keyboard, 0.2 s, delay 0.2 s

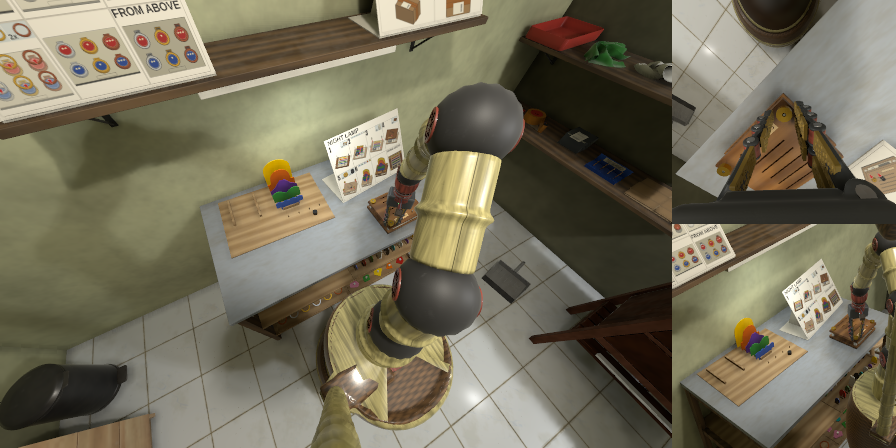R 236 792 516, 0 100 0, -97 0 24, 33. Base. Camera 874, 0 85 53, 100 0 0

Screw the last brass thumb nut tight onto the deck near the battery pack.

> q26
